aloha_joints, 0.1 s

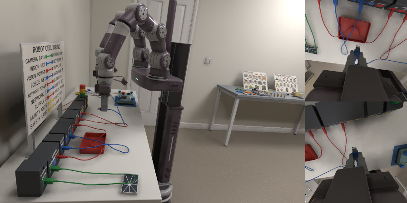R joints -32 20 34 97 -1 29 45, 370 6 998, 0 -1 -100, -21 -98 1, 15. L joints 28 22 33 97 0 29 -40, 382 360 994, -2 -1 -100, -20 -98 1, 15. Torso joints 807. Base. Camera 497 1250 1322, -36 -89 -29, -93 34 12
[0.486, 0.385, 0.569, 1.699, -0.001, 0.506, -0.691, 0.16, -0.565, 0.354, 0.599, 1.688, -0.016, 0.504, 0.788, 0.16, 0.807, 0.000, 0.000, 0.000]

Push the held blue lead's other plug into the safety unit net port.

[0.401, 0.533, 0.580, 1.584, 0.015, 0.450, -0.621, 0.00, -0.596, 0.538, 0.591, 1.527, -0.012, 0.473, 0.814, 0.00, 0.807, 0.000, 0.000, 0.000]
